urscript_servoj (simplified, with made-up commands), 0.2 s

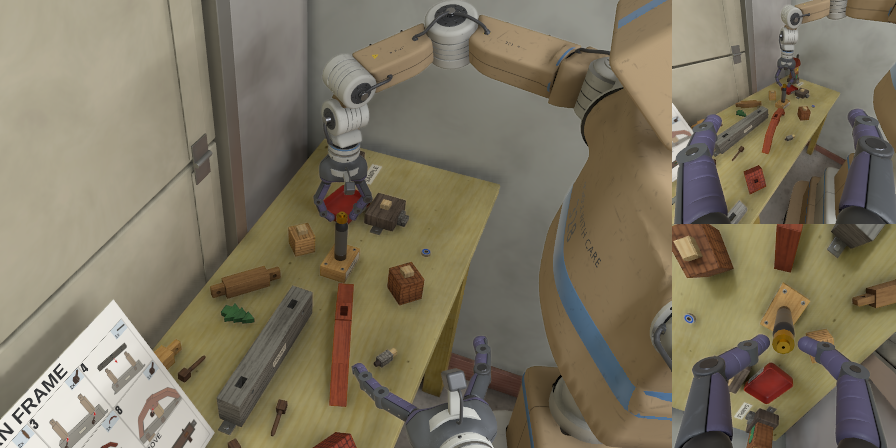R joints 94 40 -112 76 -72 7 116, 442 -370 148, -1 0 -100, 98 19 -1, 29, tips 0 -23 146, 0 22 146. L joints 1 63 11 135 -47 26 169, 312 178 388, 25 -94 -22, -95 -28 12, 126, tips 0 75 146, 0 -74 147. Torso joints 592. Base. Camera 385 702 1035, 5 -76 -65, -100 -9 3
right: servoj([1.6450, 0.6938, -1.9505, 1.3265, -1.2598, 0.1299, 2.0254])
right: rq_move(197)
right: set_thumb([0.000, -0.023, 0.146])
right: set_index([0.000, 0.022, 0.146])
left: servoj([0.0219, 1.1047, 0.2004, 2.3584, -0.8280, 0.4579, 2.9410])
left: rq_move(0)
left: set_thumb([0.000, 0.075, 0.146])
left: set_index([0.000, -0.074, 0.147])
set_torso([0.592])
set_base([0.000, 0.000, 0.0000])

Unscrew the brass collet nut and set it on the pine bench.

right: servoj([1.6245, 0.7002, -1.9126, 1.3263, -1.2770, 0.1042, 2.5068])
left: servoj([0.0182, 1.1029, 0.1991, 2.3570, -0.8284, 0.4570, 2.9345])
set_torso([0.594])
